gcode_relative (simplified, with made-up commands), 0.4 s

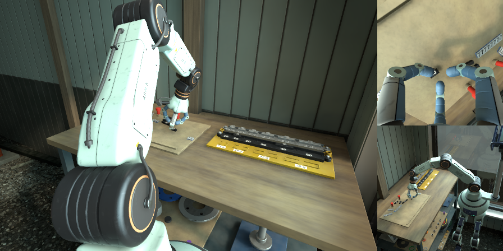R 211 -566 38, 35 -3 -93, 38 -91 18, 27, tips 0 -22 133, 19 11 133, -18 11 132. Base. Camera -267 171 414, 43 -81 -40, -88 -47 0

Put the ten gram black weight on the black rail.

G91 G1 X0.2 Y1.7 Z-11.0 A0.5 B-0.1 C0.0 S27.2
